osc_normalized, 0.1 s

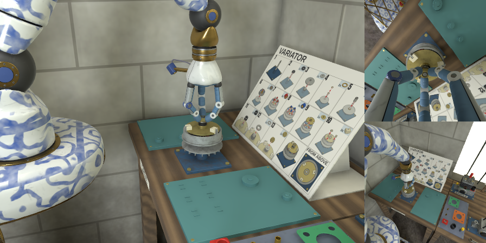R 489 58 932, 0 0 -100, 96 29 0, 13, tips 0 -15 146, 11 8 145, -13 6 146. Base. Camera 205 -702 1265, 26 88 -40, 96 -29 0

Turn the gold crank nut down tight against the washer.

[0.000, 0.000, 0.000, -0.001, 0.000, -0.097, 0.87, 0.000, 0.000, 0.000, 0.007, -0.002, 0.003, 0.000, 0.000, 0.000, 0.000, 0.000, 0.000]
